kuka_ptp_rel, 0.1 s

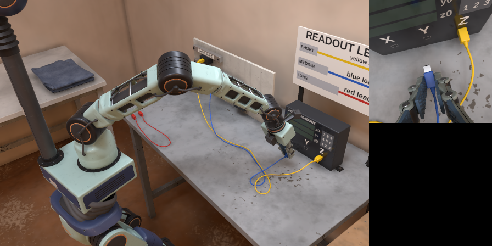R joints 64 54 31 83 -17 27 -25, 564 -423 66, 44 -7 -90, -17 -99 -1, 16. Torso joints 345. Base. Camera -382 -889 919, 56 60 -56, 69 -72 -8

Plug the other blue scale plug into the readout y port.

PTP_REL {A1 -1.13, A2 1.10, A3 -0.52, A4 -2.15, A5 0.00, A6 0.66, A7 0.56}
GRIP(0.3)
